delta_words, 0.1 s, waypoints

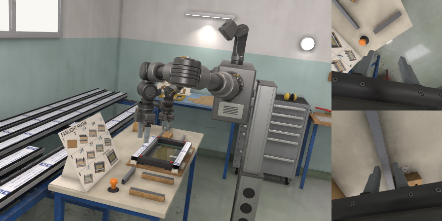R 74 737 2283, 1 100 -1, 97 -1 -25, 28. L -49 468 1297, 0 100 0, 47 0 -88, 54. Base. Camera 1593, 3 25 97, 99 -11 0

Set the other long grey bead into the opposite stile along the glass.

R down 2 away 1 tipaway 0 L right 0 B500500500
